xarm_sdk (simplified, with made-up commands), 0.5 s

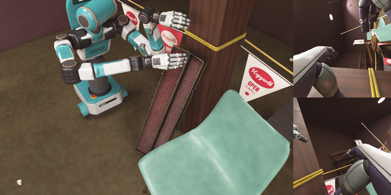R 718 213 882, 17 97 -17, 85 -6 52, 93, tips 15 -10 122, 21 103 119, 4 105 123, -13 104 120, -28 101 99. L 637 308 969, 57 75 -32, -77 36 -52, 93, tips 15 25 115, 21 -118 110, 3 -119 114, -12 -120 110, -29 -115 88. Camera 1444 -438 1583, -59 37 -72, 55 83 -3
right.set_servo_cartesian([717.6, 213.0, 881.9, 107.7, -56.8, 154.9])
right.set_gripper_position(850)
right.move_thumb(14.8, -9.6, 122.1)
right.move_index(20.9, 103.4, 119.0)
right.move_middle(3.7, 105.1, 122.9)
right.move_ring(-12.7, 103.7, 119.7)
right.move_little(-28.2, 101.2, 98.6)
left.set_servo_cartesian([637.0, 308.3, 968.6, -121.8, 52.1, -63.5])
left.set_gripper_position(850)
left.move_thumb(14.5, 25.1, 115.4)
left.move_index(21.4, -117.9, 110.2)
left.move_middle(3.5, -118.6, 114.2)
left.move_ring(-12.3, -119.8, 110.5)
left.move_little(-28.9, -114.5, 88.2)

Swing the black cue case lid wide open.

right.set_servo_cartesian([716.1, 197.1, 880.2, 107.9, -56.8, 154.9])
right.move_thumb(14.9, -9.6, 122.1)
right.move_index(20.9, 103.5, 118.6)
right.move_middle(3.7, 105.4, 122.8)
right.move_ring(-12.7, 105.5, 119.6)
right.move_little(-28.2, 101.2, 98.2)
left.set_servo_cartesian([637.0, 308.4, 968.6, -121.9, 52.1, -63.5])
left.move_thumb(13.9, 25.1, 115.3)
left.move_index(20.9, -118.2, 110.1)
left.move_middle(3.5, -118.6, 114.1)
left.move_ring(-12.1, -119.9, 110.2)
left.move_little(-28.6, -114.5, 88.3)
